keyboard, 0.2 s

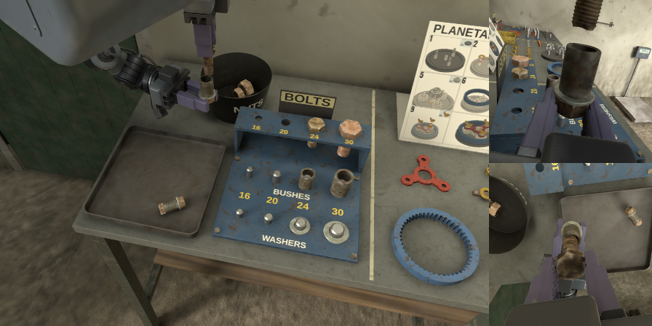R -70 470 667, 0 100 0, -14 0 -99, 30. L -77 615 667, 89 0 -46, -46 0 -89, 29. Base. Camera 804, 1 78 62, 100 -1 0

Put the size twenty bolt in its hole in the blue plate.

R> d34 f2 w2 e7 x12 L> x29
